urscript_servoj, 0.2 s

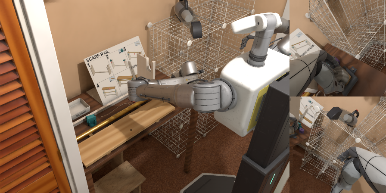R joints 35 139 -81 130 -33 6 139, 355 -512 240, 0 0 -100, 100 0 0, 104, tips 9 -10 133, 25 112 135, 7 113 135, -11 113 131. L joints 66 23 -88 114 26 -84 95, 533 -96 60, 0 0 -100, -97 26 0, 44, tips 14 -20 134, 25 -81 135, 7 -81 135, -12 -82 132. Torso joints 709. Base. Camera -406 933 1107, 61 -49 -63, -63 -77 -1
servoj([0.6083, 2.4189, -1.4146, 2.2748, -0.5684, 0.0976, 2.4179]) # right
rq_move(0) # right
set_thumb([0.009, -0.010, 0.133]) # right
set_index([0.025, 0.112, 0.135]) # right
set_middle([0.007, 0.113, 0.135]) # right
set_ring([-0.011, 0.113, 0.131]) # right
servoj([1.1527, 0.4049, -1.5353, 1.9874, 0.4492, -1.4716, 1.6614]) # left
rq_move(146) # left
set_thumb([0.014, -0.020, 0.134]) # left
set_index([0.025, -0.081, 0.135]) # left
set_middle([0.007, -0.081, 0.135]) # left
set_ring([-0.012, -0.082, 0.132]) # left
set_torso([0.709])
set_base([0.000, 0.000, 0.0000])

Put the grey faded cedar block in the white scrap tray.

rq_move(191) # left
set_thumb([0.016, -0.047, 0.127]) # left
set_index([0.024, -0.068, 0.132]) # left
set_middle([0.006, -0.075, 0.133]) # left
set_ring([-0.012, -0.078, 0.132]) # left
